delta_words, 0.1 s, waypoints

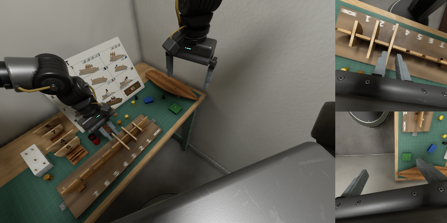R 62 280 350, 0 100 0, -88 0 47, 110. L -219 493 267, 34 91 -23, -56 0 -83, 20. Base. Camera 597, 0 79 61, 100 0 0

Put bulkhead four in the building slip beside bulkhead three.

R left 1 up 1 near 1 tipaway 0 L left 84 up 3 near 1 tipaway 2 ccw 31 tipleft 8 open 2 B500500500
